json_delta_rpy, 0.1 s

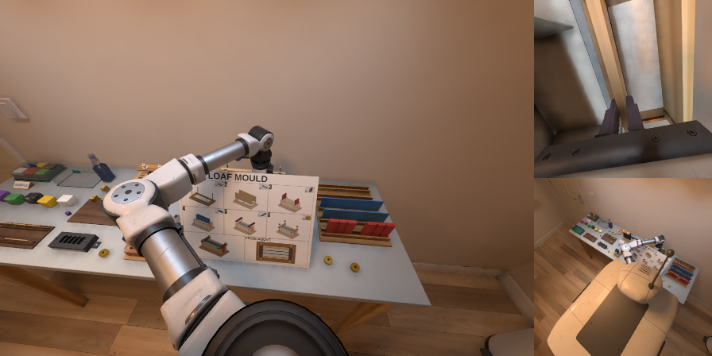R 755 83 956, 0 2 -100, 100 -1 0, 13. Base. Camera 253 8 1487, 73 7 -68, 10 -100 0

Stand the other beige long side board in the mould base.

{"arm": {"position": {"x": 0.2, "y": -0.3, "z": -0.5}, "grip": 0.00}}
